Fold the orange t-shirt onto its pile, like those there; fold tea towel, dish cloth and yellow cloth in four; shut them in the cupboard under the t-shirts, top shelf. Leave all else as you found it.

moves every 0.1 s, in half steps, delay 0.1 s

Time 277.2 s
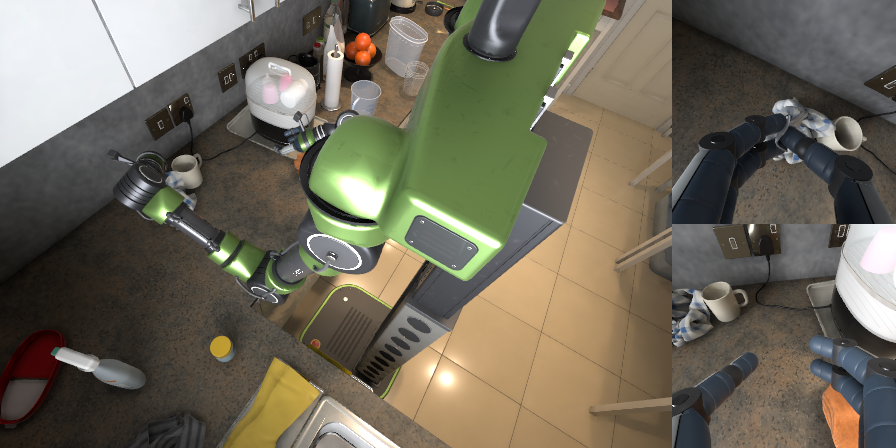C557 R475693447431558544554500584046t500468645i512531646m488531646e594691396 L386683393446577534528478593000t500505645i512494647m488496646e481686328

B449499502
B446499502
B450499502
B460500502
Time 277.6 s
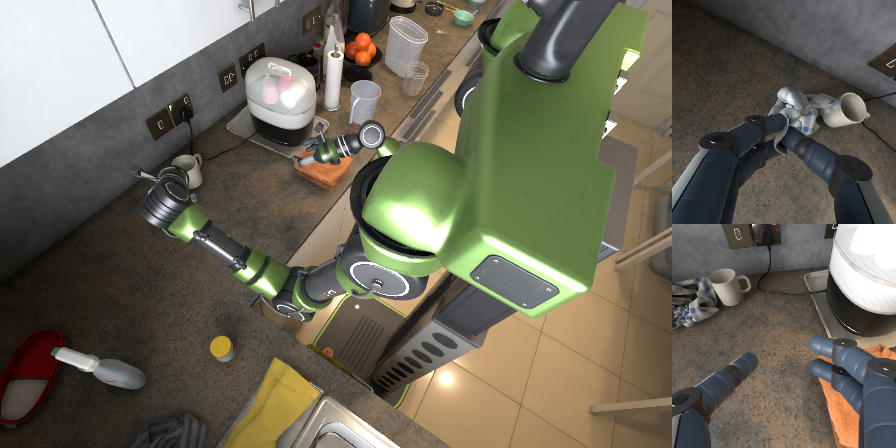C557 R493692435431557544554500584046t500468645i512531646m488531646e612691386 L405682381446577534528478593000t500505645i512494647m488496646e499687317

B476500501
hold
hold
hold
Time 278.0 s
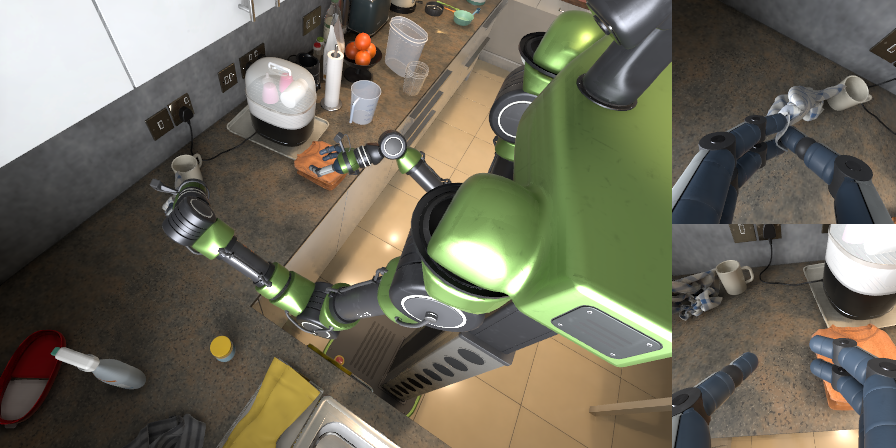C557 R503692428430557544553500585046t500468645i512531646m488531646e620691380 L415682374445576534528478594000t500505645i512494647m488496646e508686311

hold
hold
hold
hold
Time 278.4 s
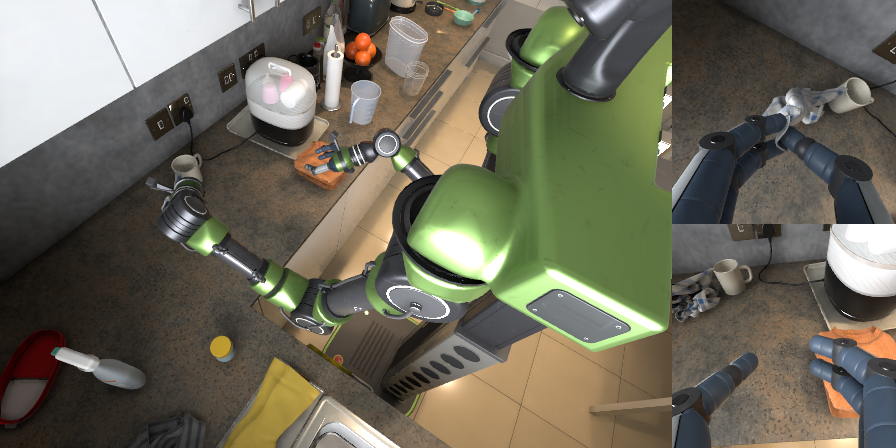C557 R500693430431557544553500585046t500468645i512531646m488531646e620691380 L412683376446577534528478594000t500505645i512494647m488496646e508686312

hold
hold
hold
hold
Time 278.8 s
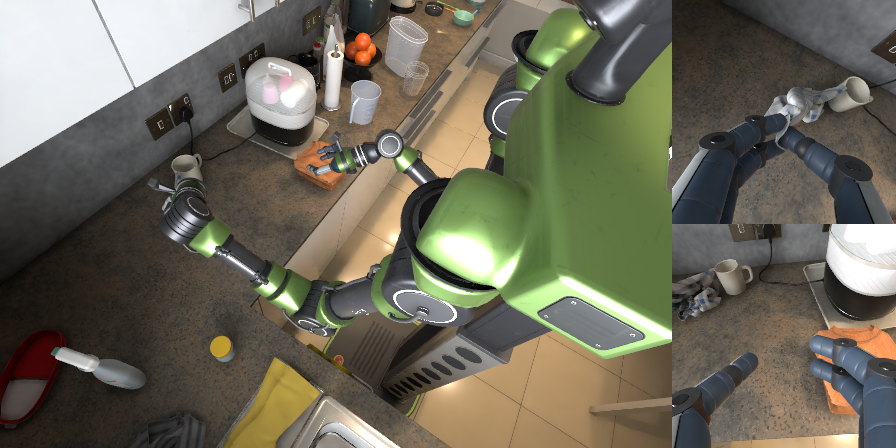C557 R501692429431557544553500585046t500468645i512531646m488531646e620691380 L413683375446577534528478594000t500505645i512494647m488496646e508686311

hold
R506498497502498502500 L508482497502502504500
R504498498502494504500 L513466495503502508500
R504500498503488508500 L519440494504504515500
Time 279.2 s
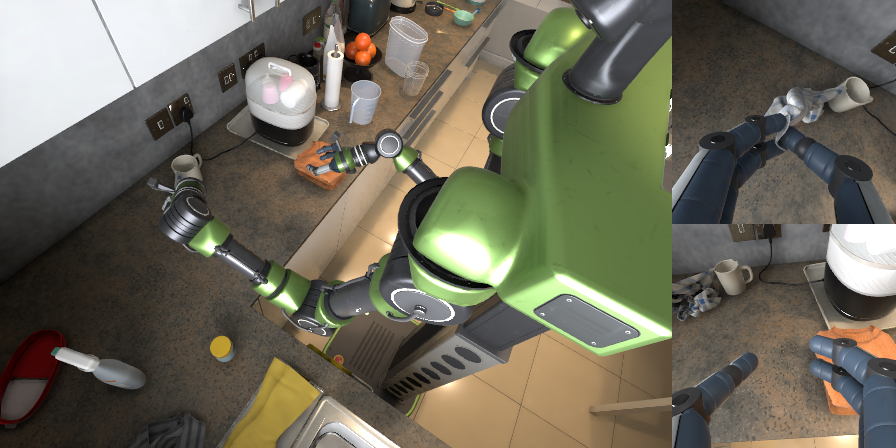C557 R501692429430557544553500585046t500468645i512531646m488531646e620691380 L413682375445576534528478593000t500505645i512494647m488496646e508686311

R504500498505484511500 L525420493506506519500
R507500495507482511500 L529408493506506523500
R507500495507480513500 L531404491506508523500
R507498493506478515500 L533404492506508523500
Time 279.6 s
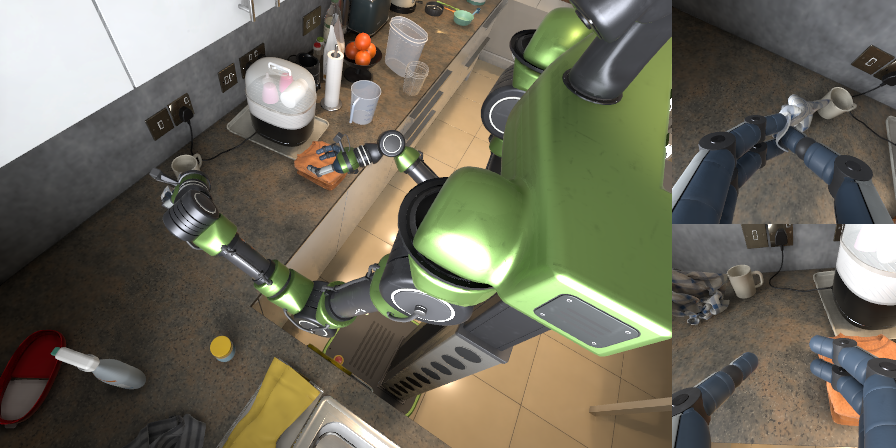C557 R501692429424552539546500589046t500468645i512531646m488531646e621691378 L416669374439569538533478592000t500505645i512494647m488496646e509687311

R505500492506478515500 L531402491506506523500
R501500492506476515500 L531404491506506523500
R499502490504474517500 L531402491506506521500
R499500488504472519500 L531404491504506521500
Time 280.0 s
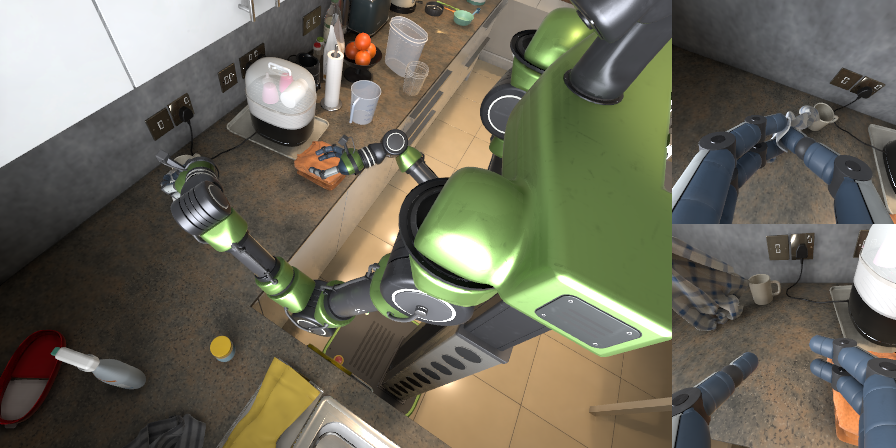C557 R502692427415544530533500594045t500468645i512531646m488531646e621691375 L422652373431559543540481590000t500505645i512494647m488496646e507686312

R501500488504470521500 L531404491504504521500
R501500488504468523500 L531404491506504521500
R501502488504468523500 L529404493508502521500
R502502486503468525500 L525404495510502519500
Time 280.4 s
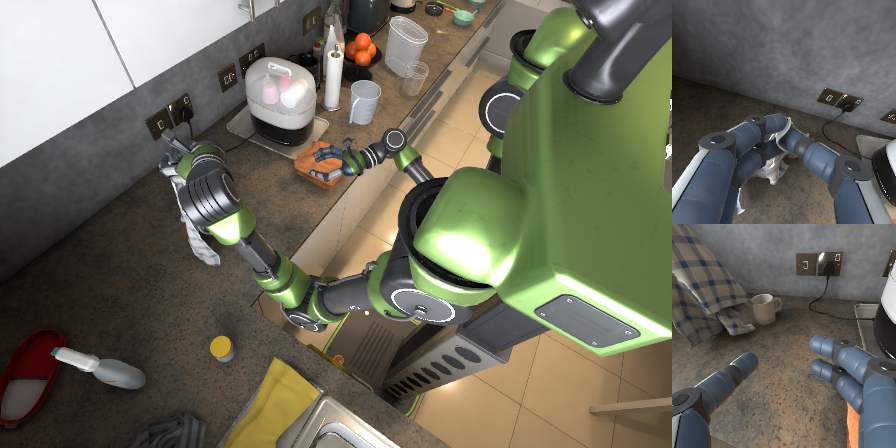C557 R501692425406532514515501599045t500468645i512531646m488531646e617691375 L427635372426549546545484588000t500505645i512494647m488496646e503684313

R499502488501468524500 L521406496510502519500
R501500490502472522500 L517420496508502515500
R501500494500478516500 L513440495507500513500
L508466497
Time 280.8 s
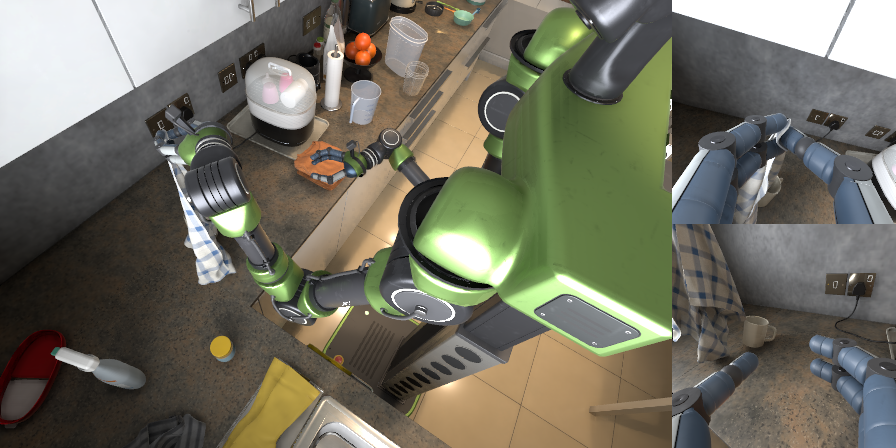C557 R501692422402518496496500600045t500468645i512531646m488531646e612692378 L430619371422538550547484587000t500505645i512494647m488496646e496680316

R502500496500494504500
L506492499502500502500
hold
hold
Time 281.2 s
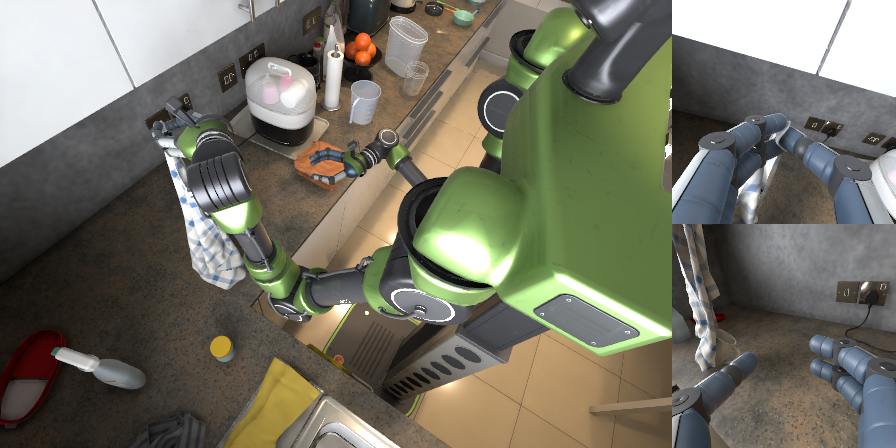C557 R501692422401514490490500600045t500468645i512531646m488531646e611693380 L431615371421534550548484586000t500504645i512494647m488496646e495679317

hold
hold
hold
hold
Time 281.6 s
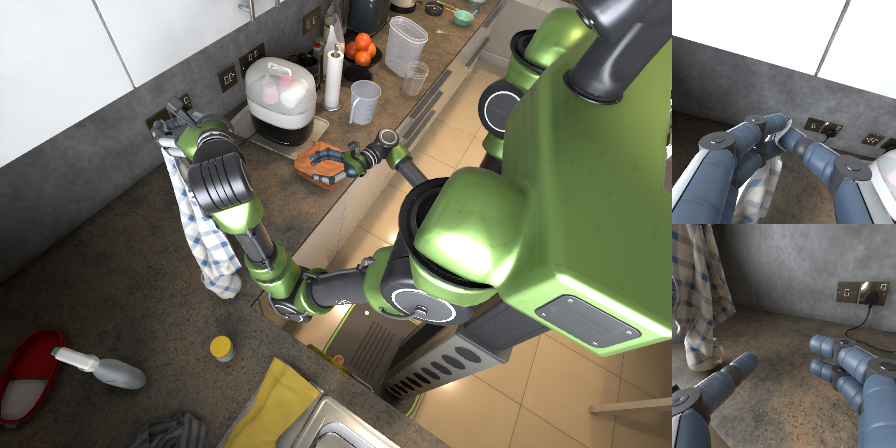C557 R501692422401514490490500600045t500468645i512531646m488531646e611693380 L431614371421534550548484586000t500504645i512494647m488496646e495679316

hold
hold
hold
hold
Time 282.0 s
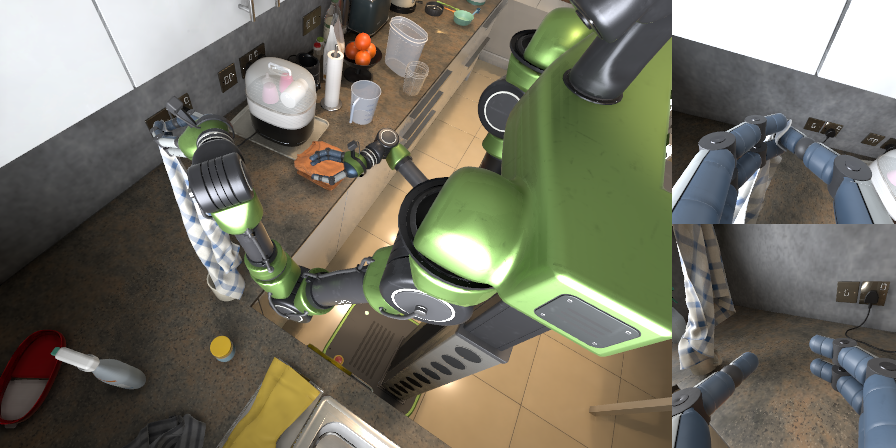C557 R501692422401514490490500600045t500468645i512531646m488531646e611693380 L431615371421534550548484586000t500504645i512494647m488496646e495679316

hold
hold
hold
hold
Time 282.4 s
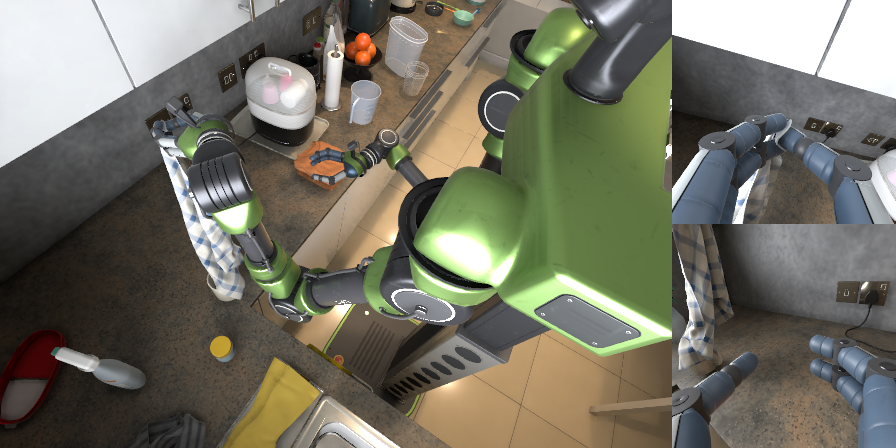C557 R501692422401514490490500600045t500468645i512531646m488531646e611693380 L431615371421534550548484586000t500504645i512494647m488496646e495679316

hold
hold
hold
hold
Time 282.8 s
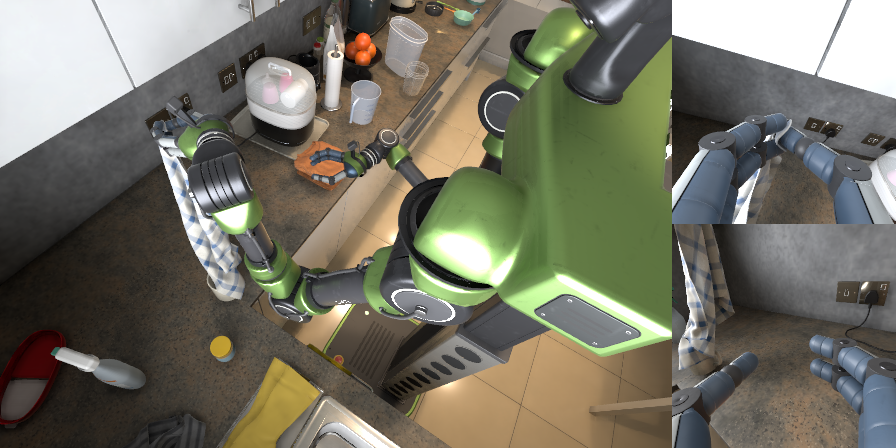C557 R501692422401514490490500600045t500468645i512531646m488531646e611693380 L431615371421534550548484586000t500504645i512494647m488496646e495679316

hold
hold
hold
hold
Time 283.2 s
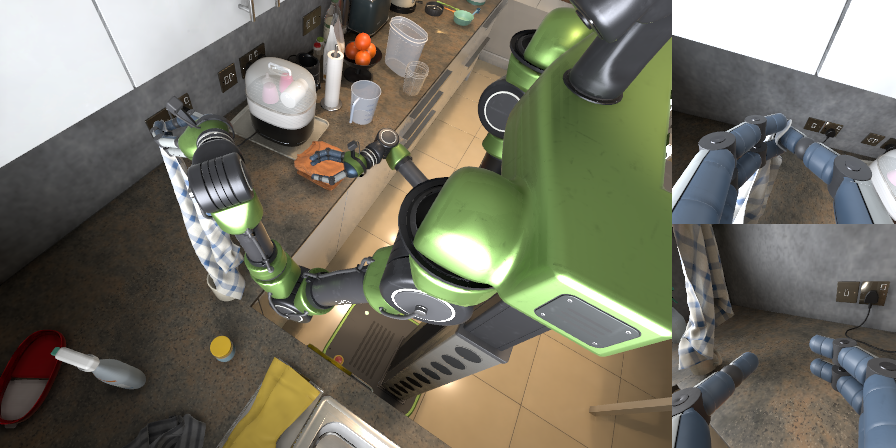C557 R501692422401514490490500600045t500468645i512531646m488531646e611693380 L431615371421534550548484586000t500504645i512494647m488496646e495679316

hold
hold
hold
hold
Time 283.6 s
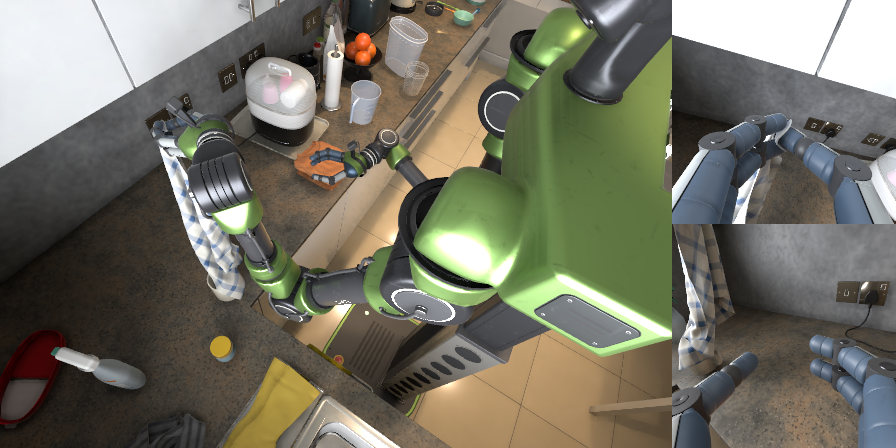C557 R501692422401514490490500600045t500468645i512531646m488531646e611693380 L431615371421534550548484586000t500504645i512494647m488496646e495679316

hold
hold
hold
hold
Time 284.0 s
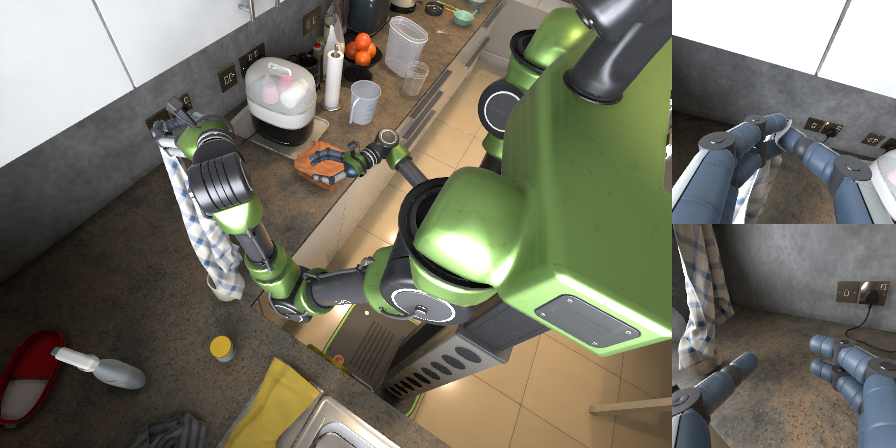C557 R501692422401514490490500600045t500468645i512531646m488531646e611693380 L431615371421534550548484586000t500504645i512494647m488496646e495679316

hold
L502494496
L502488496
L503484494
L505484494
L505484494
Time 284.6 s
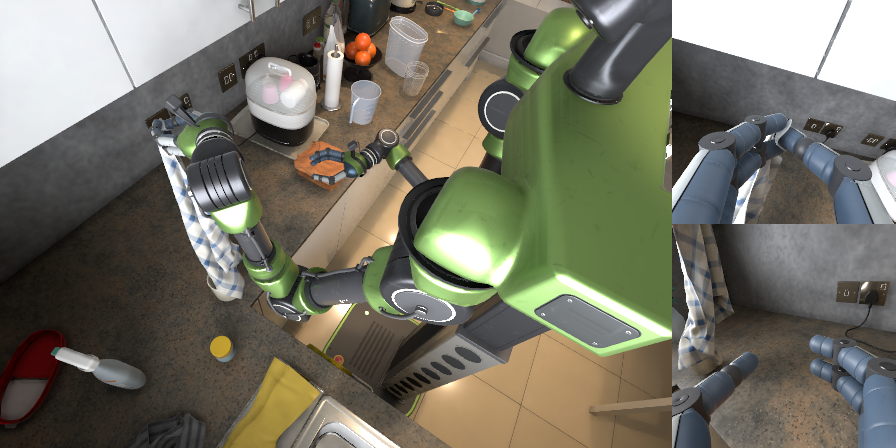C557 R501692422401514490490500600045t500468645i512531646m488531646e611693380 L431613371421534550548484586000t500504645i512494647m488496646e493678317

L504486496
hold
L502494498
hold
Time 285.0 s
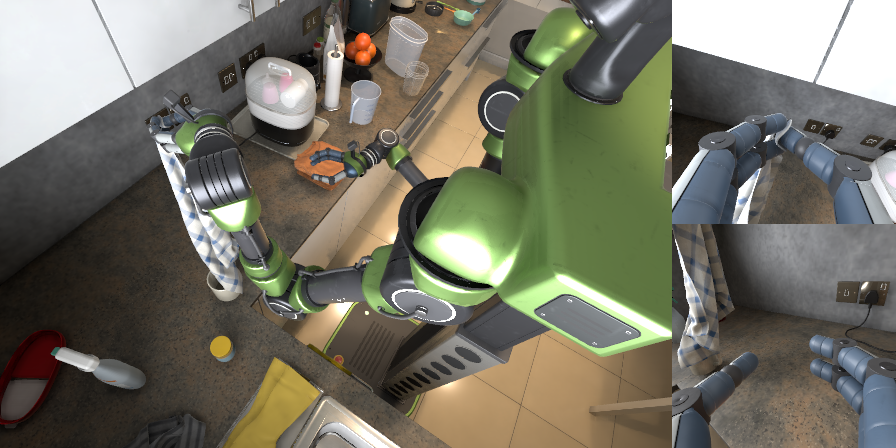C557 R501692422401514490490500600045t500468645i512531646m488531646e611693380 L431611370421534550548484586000t500504645i512494647m488496646e491677317

hold
hold
hold
hold
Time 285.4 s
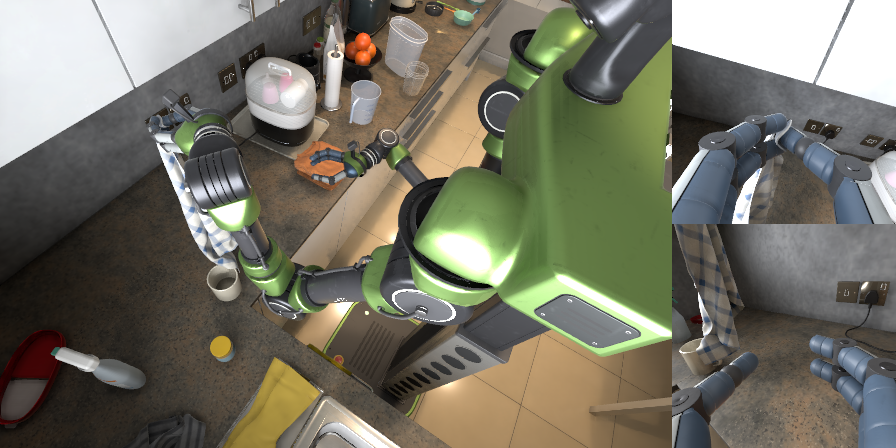C557 R501692422401514490490500600045t500468645i512531646m488531646e611693380 L431611370421534550548484586000t500504645i512494647m488496646e491677317

hold
hold
hold
hold
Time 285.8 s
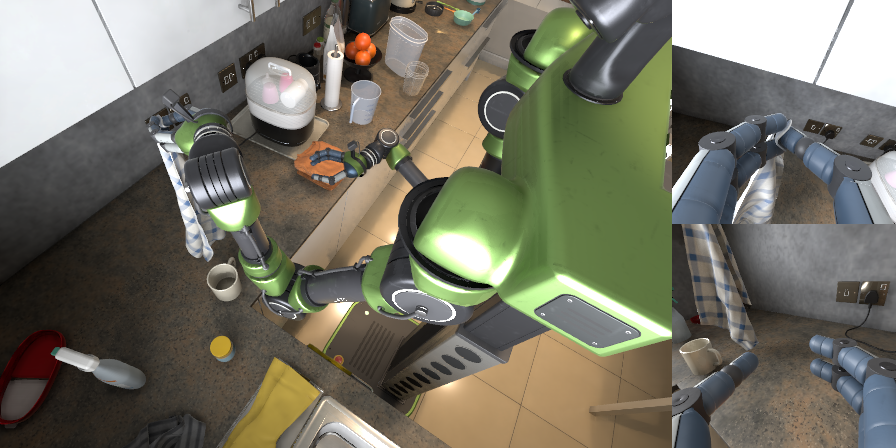C557 R501692422401514490490500600045t500468645i512531646m488531646e611693380 L431611370421534550548484586000t500504645i512494647m488496646e491677317

hold
hold
hold
hold
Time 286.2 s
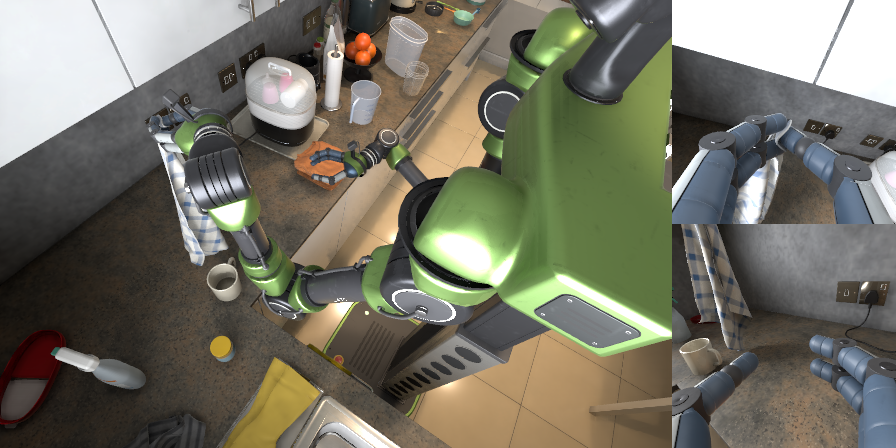C557 R501692422401514490490500600045t500468645i512531646m488531646e611693380 L431611370421534550548484586000t500504645i512494647m488496646e491677317

hold
hold
hold
hold
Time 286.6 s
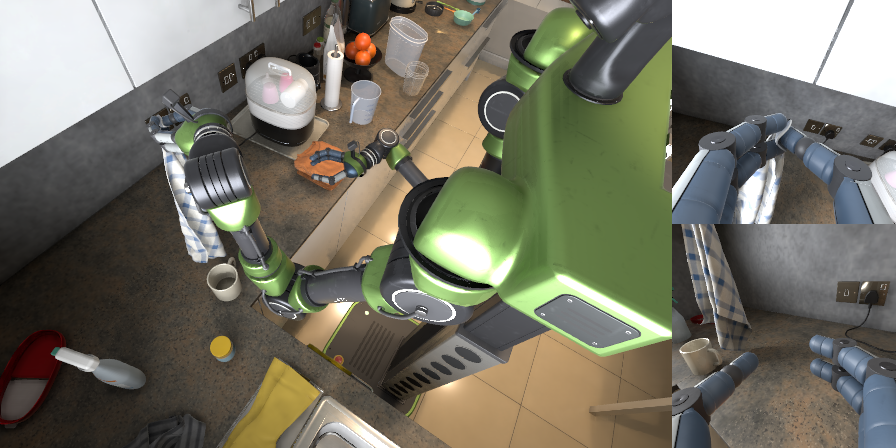C557 R501692422401514490490500600045t500468645i512531646m488531646e611693380 L431611370421534550548484586000t500504645i512494647m488496646e491677317

hold
hold
hold
hold
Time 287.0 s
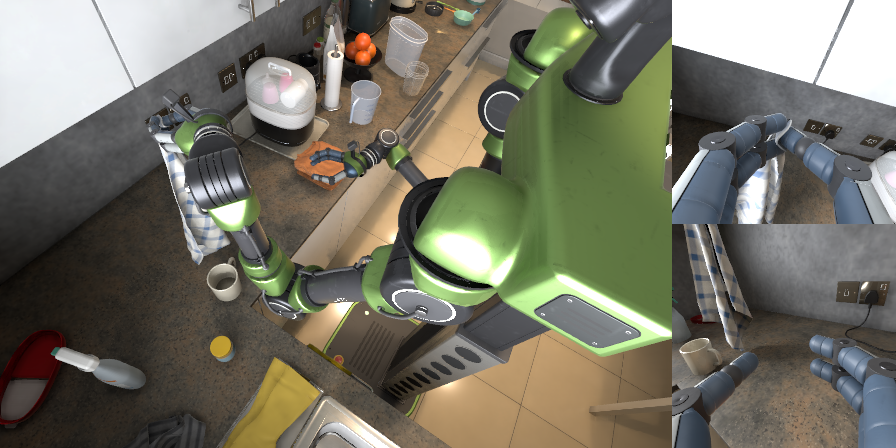C557 R501692422401514490490500600045t500468645i512531646m488531646e611693380 L431611370421534550548484586000t500504645i512494647m488496646e491677317

hold
hold
hold
hold
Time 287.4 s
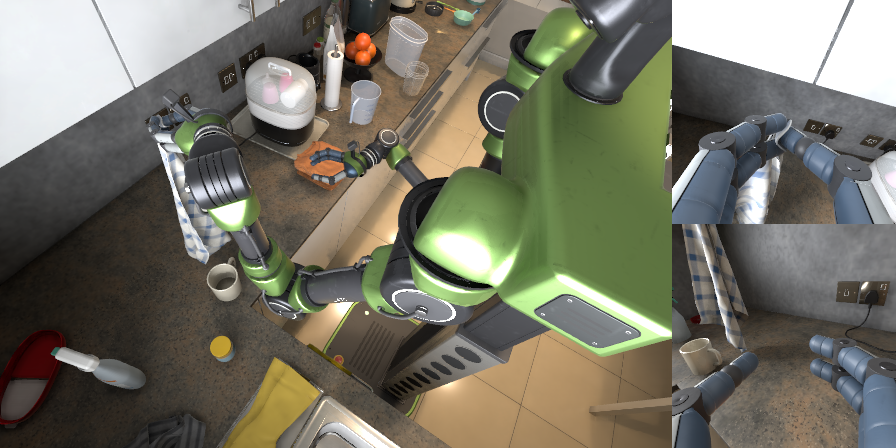C557 R501692422401514490490500600045t500468645i512531646m488531646e611693380 L431611370421534550548484586000t500504645i512494647m488496646e491677317

hold
hold
hold
hold
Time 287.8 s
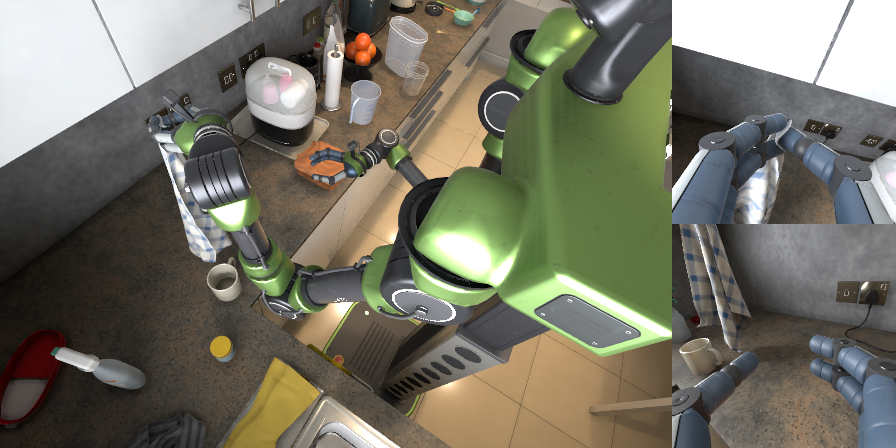C557 R501692422401514490490500600045t500468645i512531646m488531646e611693380 L431611370421534550548484586000t500504645i512494647m488496646e491677317

hold
hold
hold
hold
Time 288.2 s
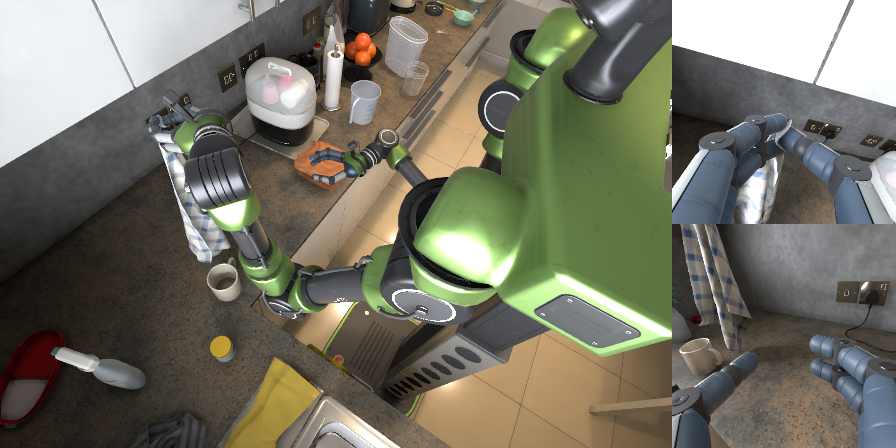C557 R501692422401514490490500600045t500468645i512531646m488531646e611693380 L431611370421534550548484586000t500504645i512494647m488496646e491677317

hold
hold
hold
hold
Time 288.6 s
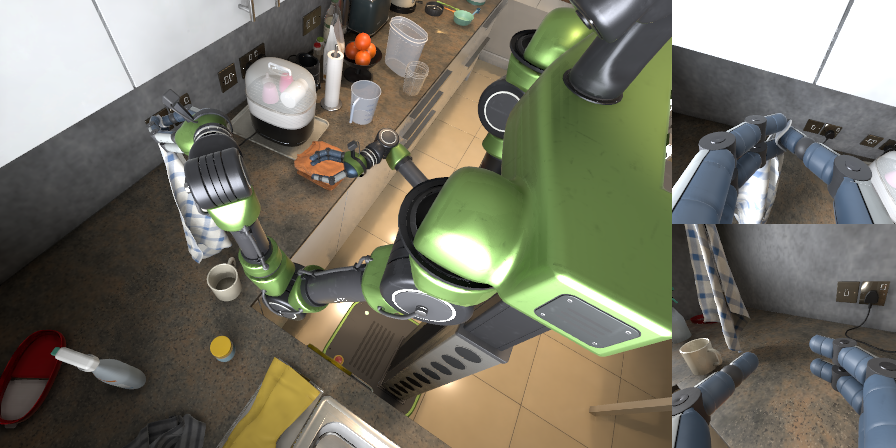C557 R501692422401514490490500600045t500468645i512531646m488531646e611693380 L431611370421534550548484586000t500504645i512494647m488496646e491677317

hold
hold
hold
hold
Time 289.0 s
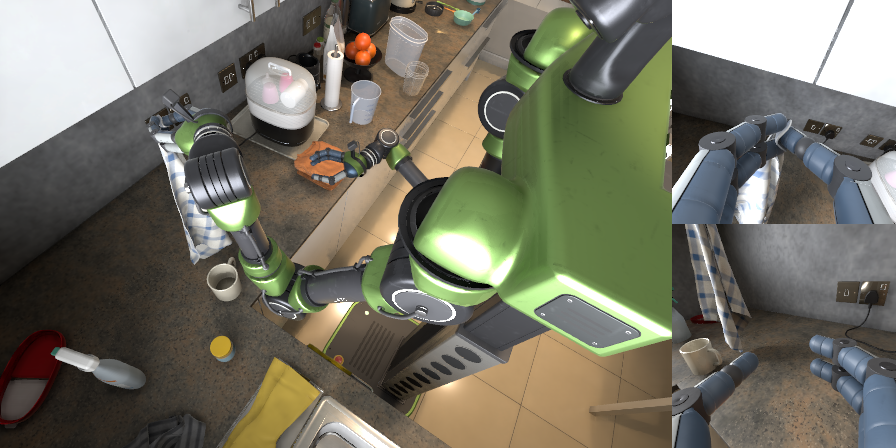C557 R501692422401514490490500600045t500468645i512531646m488531646e611693380 L431611370421534550548484586000t500504645i512494647m488496646e491677317

hold
hold
hold
hold
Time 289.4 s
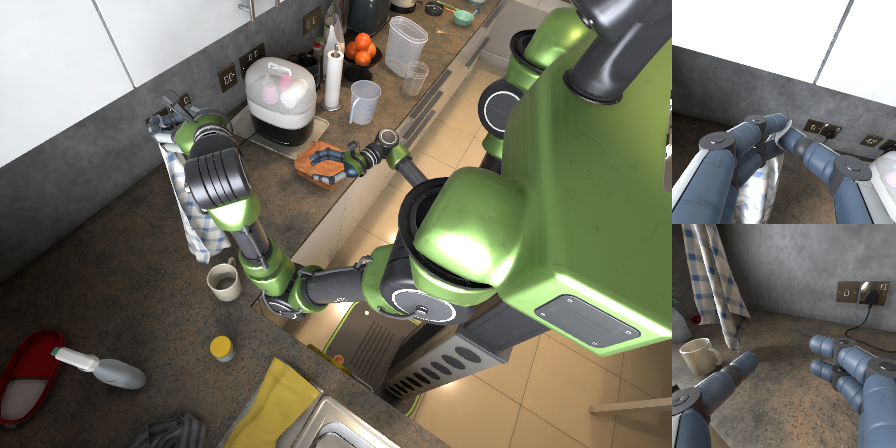C557 R501692422401514490490500600045t500468645i512531646m488531646e611693380 L431611370421534550548484586000t500504645i512494647m488496646e491677317

hold
hold
hold
hold
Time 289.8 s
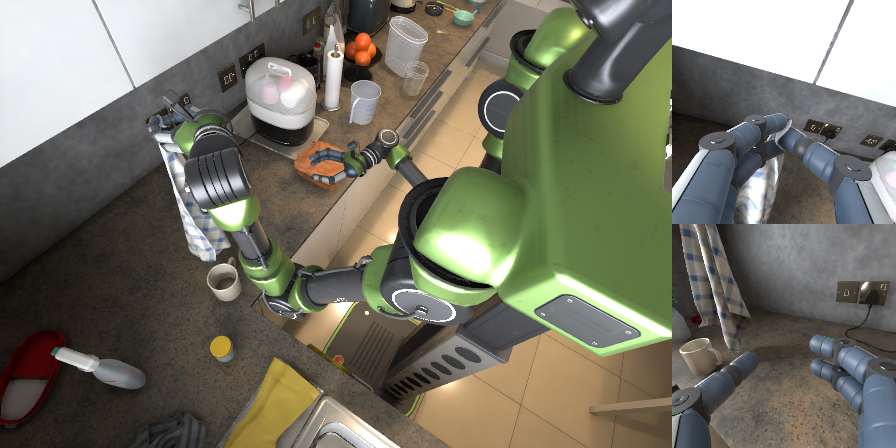C557 R501692422401514490490500600045t500468645i512531646m488531646e611693380 L431611370421534550548484586000t500504645i512494647m488496646e491677317

hold
hold
hold
hold
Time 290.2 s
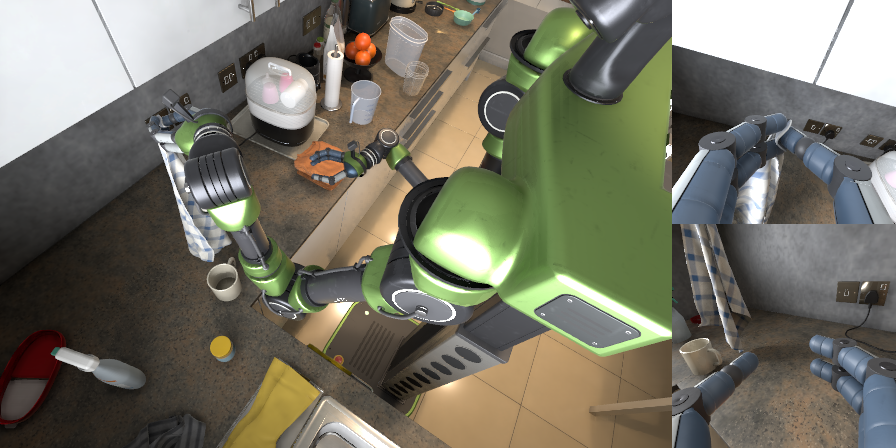C557 R501692422401514490490500600045t500468645i512531646m488531646e611693380 L431611370421534550548484586000t500504645i512494647m488496646e491677317

hold
hold
hold
R501498494500500498500t500493500i500507500m500507500 L496510502
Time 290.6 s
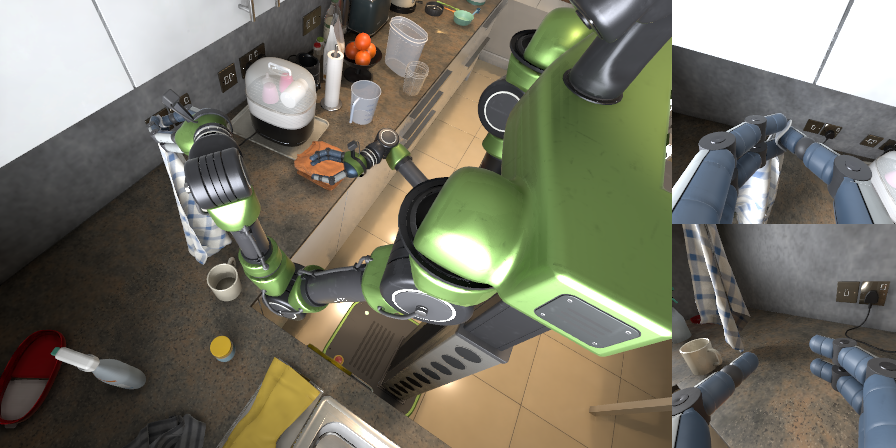C557 R501692422401514490490500600045t500468645i512531646m488531646e611693380 L431611370421534550548484586000t500504645i512494647m488496646e491677317

R497500490500498496500t500484500i500515500m500515500 L487522507500500498500
R492500479501498492500t500477500i500523500m500523500 L477542512498500498500
R487500472501496490500t500474500i500526500m500526500 L468554517498500498500
R485502468501496488500t500479500i500522500m500522500 L460562518498500498500
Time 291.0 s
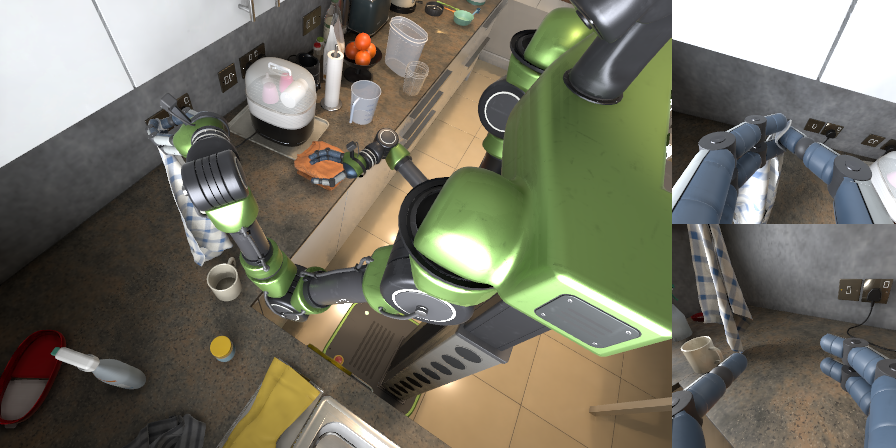C557 R500693420402516490489500599073t500454646i512544647m488544647e611693380 L429614371421535550548483586000t500504645i512494647m488496646e493678316

R484504464502496486500 L458566517498500498500
R480506460504494484500 L456566517498500498500
R477506455504492484500 L456566515498500498500
R473510449504490482500 L455564511498500498500
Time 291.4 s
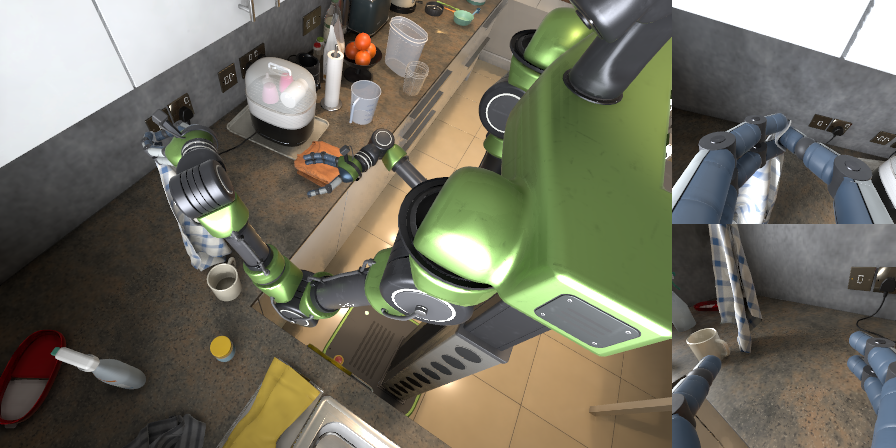C557 R497694414404524488487500599115t500433646i512565647m488565647e612693381 L421626375421537550547484587000t500504645i512494647m488496646e499682315

R470512444502490480500 L453564509498500498500
R467514438504490478500 L451562507498500498500
R463514434504488478500 L451562505498500498500
R461516431504488478500 L452558501498500498500
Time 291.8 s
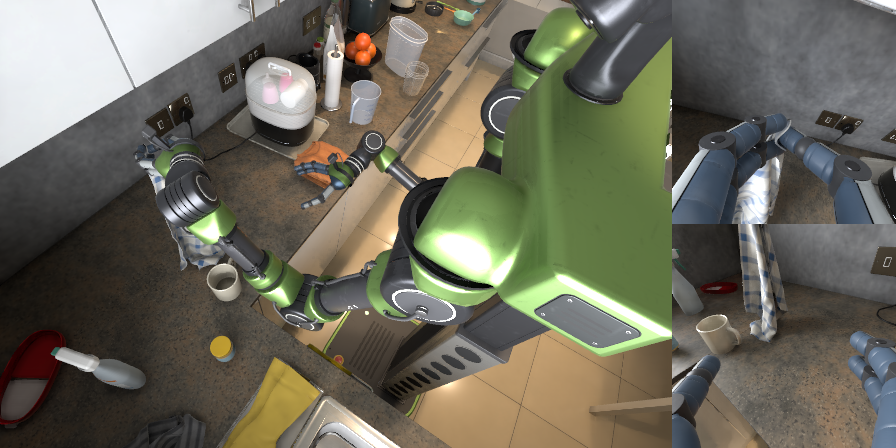C557 R491696404408536483481499598116t500433646i512566647m488566647e610693385 L412638377422539550547484587000t500504645i512494647m488496646e501683313

R459516431504486478500 L456554499498500498500
R457516433504488478500 L458548495
R455516433506488479500 L463542492498500498500
R455514435506488481500 L467534486
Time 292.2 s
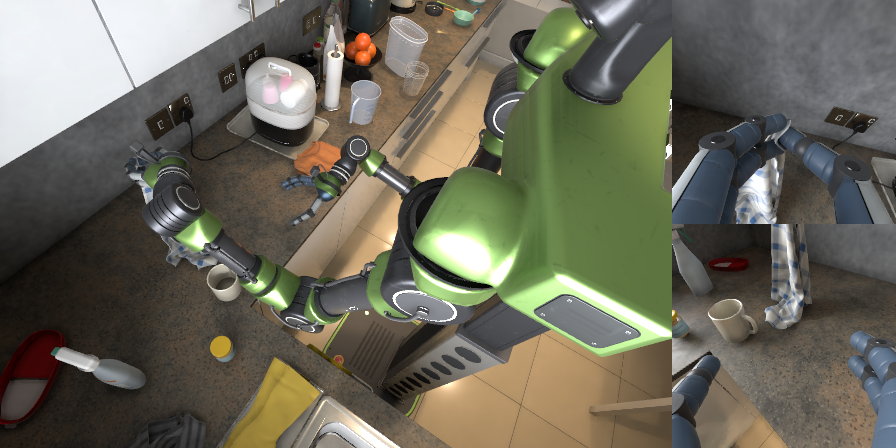C557 R484700392416549477474500597116t500433646i512566647m488566647e604694390 L403648377423540549547484587000t500504645i512494647m488496646e501683312

R453516434506488483500 L472528483
R453516436504490484500 L474524481
R451516436506490485500 L476522481
R450516438506490485500 L478522481500498498500
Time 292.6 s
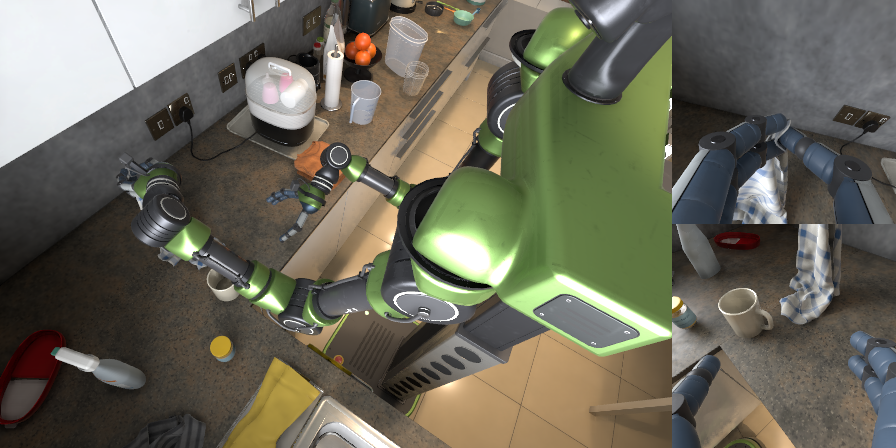C557 R475703380423559474467499595116t500433646i512566647m488566647e593694393 L397654374423541549547484587000t500504645i512494647m488496646e500683311

R450516438506490485500 L478520481
R450518440506490485500 L482518484
R450520440506490485500 L485512486498500500500
R450522440506490487500 L489508489
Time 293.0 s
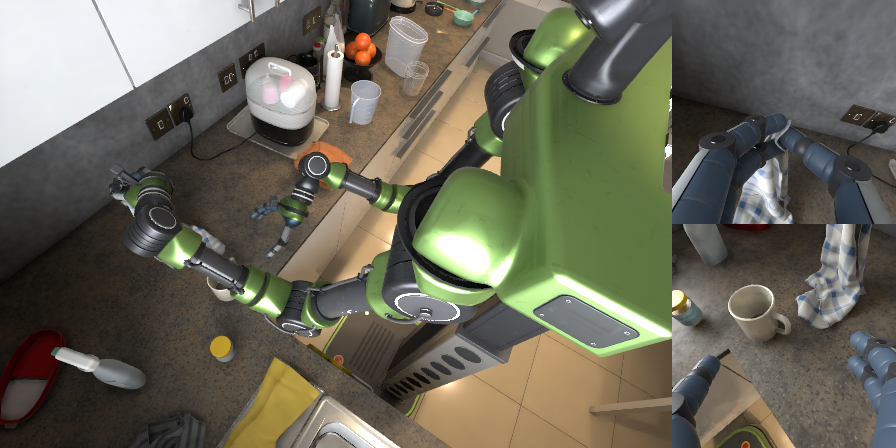C557 R466707369431567472462499592116t500433646i512566647m488566647e581692393 L392658371423542548546484587000t500504645i512494647m488496646e499683309

R450524442505490489500 L493504491
R450526442505492489500 L497502494
R452526444503492488500 L501500494
R461524453503494490500
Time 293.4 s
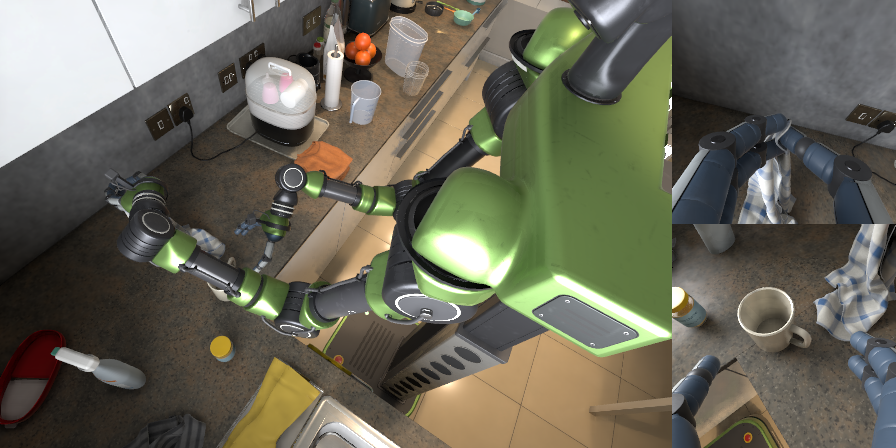C557 R456711358439573471456499590116t500433646i512566647m488566647e568688391 L390660369423542548546484587000t500504645i512494647m488496646e498682309

R473518469503496494500 L502498498
R488508483
R497502494
hold
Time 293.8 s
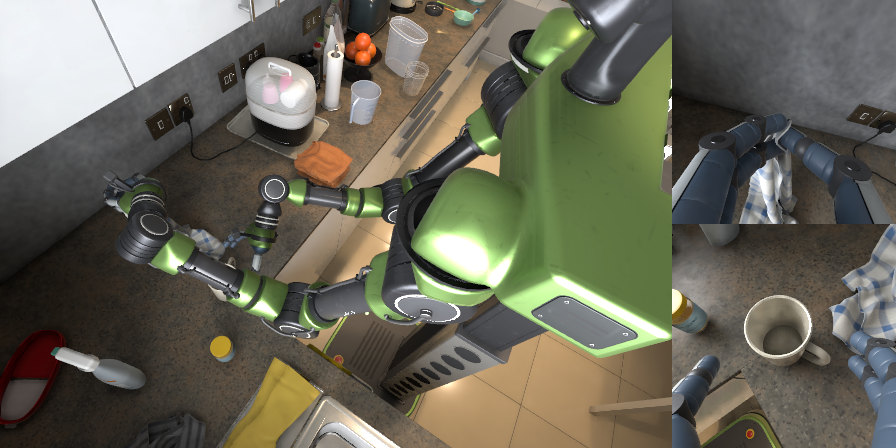C557 R450715351443577470454500589116t500433646i512566647m488566647e560685389 L390660368423542548546484587000t500504645i512494647m488496646e498682308

hold
hold
hold
hold
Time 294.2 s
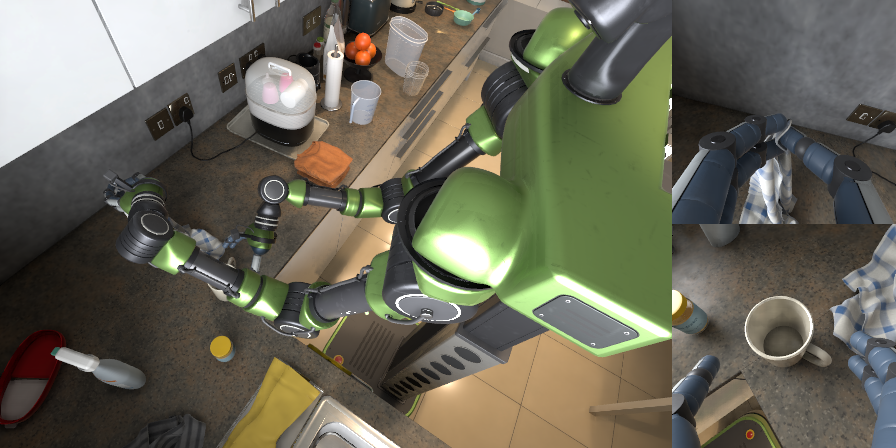C557 R450715351443577470454500589116t500433646i512566647m488566647e560684389 L390660369423542548546484587000t500504645i512494647m488496646e498682308

hold
L506498503
hold
hold
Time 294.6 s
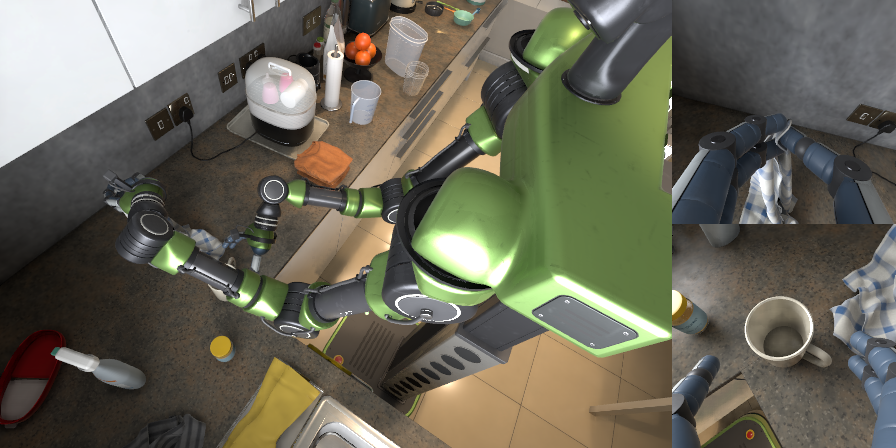C557 R450715351443577470454500589116t500433646i512566647m488566647e560684389 L390660369423542548546484587000t500504645i512494647m488496646e498682308

hold
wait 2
R500502498t500504500i500496500m500496500
R496508496
R489518489t500504500i500496500m500496500 L504496500
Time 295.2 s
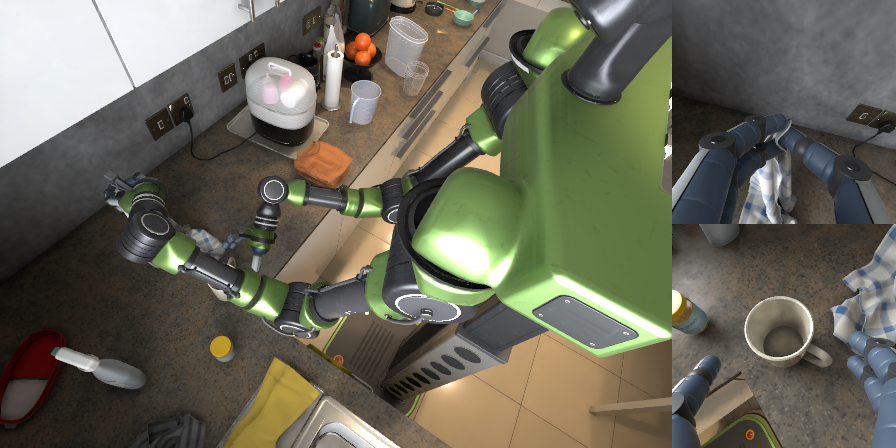C557 R450716351443577470454500589111t500435646i512564647m488563647e560684389 L390660369423542548546484587000t500504645i512494647m488496646e498682308

R485524486500498500500t500503500
R482528484t500513501i500490501m500490501
R482530484t500504501i500497501m500497501
R482530484t500513501i500490501m500489501
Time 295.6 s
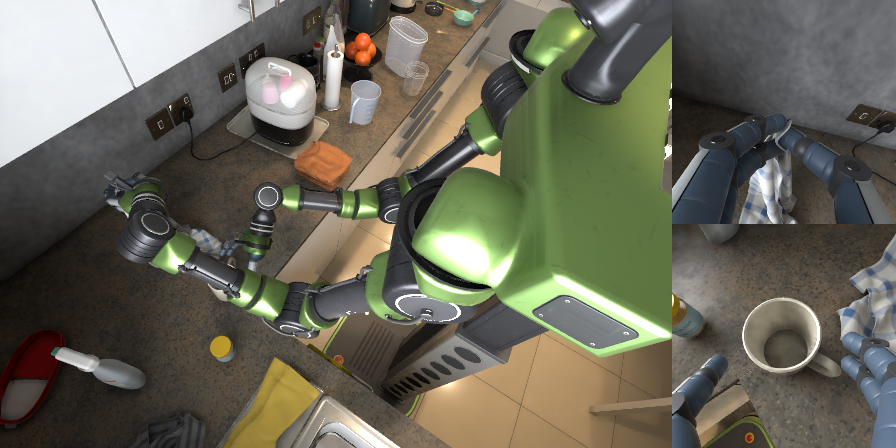C557 R447721348443577470453500588096t500444646i512557647m488557647e557683388 L390660369423543548546484587000t500504645i512494647m488496646e498682308

R481530486t500494499i500504499m500504499
R481530486
R481530488
R483524490
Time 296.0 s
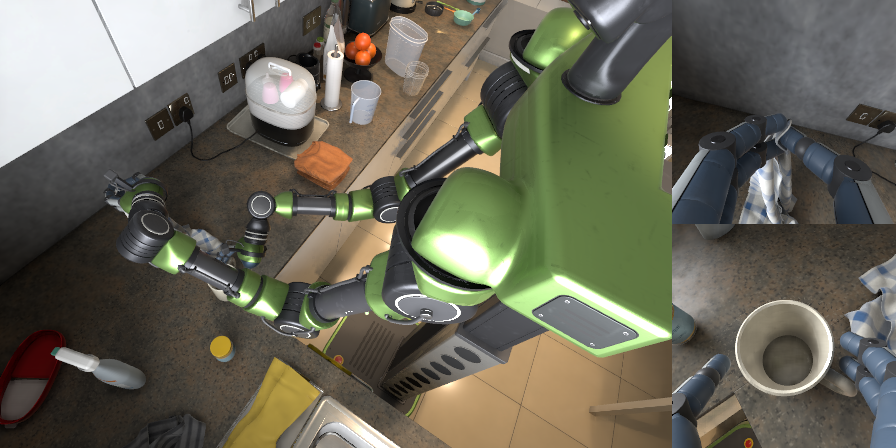C557 R443726346443577470453500588100t500441646i512558647m488558647e553681387 L390660369423542548546484587000t500504645i512494647m488496646e498682308

R489518493
hold
L504498500
hold
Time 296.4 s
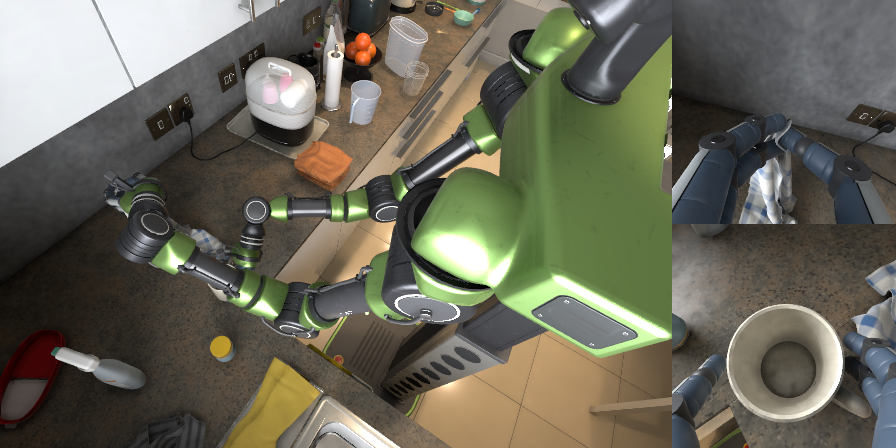C557 R440729344443577470453500588104t500439646i512560647m488560647e550679386 L390660369423542548546484587000t500504645i512494647m488496646e498682308

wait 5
Rt500504500i500495500m500495500
R504498502
Rt500504500m500495500
Rt500504500i500495500m500495500
Rt500504500i500495500m500495500
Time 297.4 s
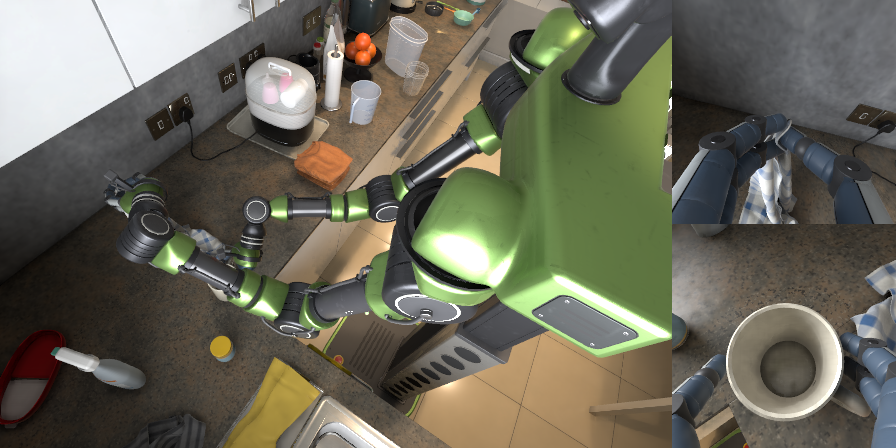C557 R440729345443577470453500588095t500443646i512555647m488555647e550679386 L390660369423542548546484587000t500504645i512494647m488496646e498682308

Rt500504500i500495500m500495500
Rt500504500i500495500m500495500
Rt500504500i500495500m500495500
Rt500504500i500495500m500495500
Rt500505500i500495500m500499500
Rt500505500i500501500m500501500
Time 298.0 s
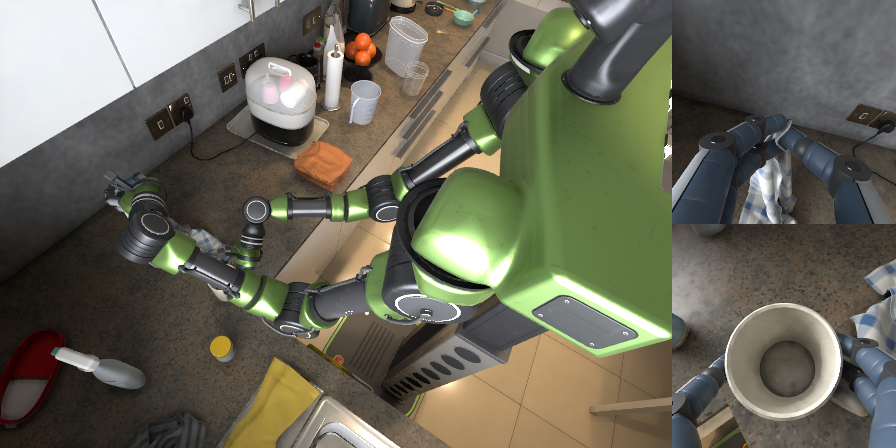C557 R440730345443577470453500588081t500450646i512547647m488547646e550679386 L390660369423542548546484587000t500504645i512494647m488496646e498682308

Rt500502500i500498500m500498500
Rt500508500i500493500m500492500
Rt500513499i500487499m500487499
Rt500516498i500486499m500486499
Rt500517498i500485499m500486499
hold
hold
Rt500516499
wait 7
R504484502
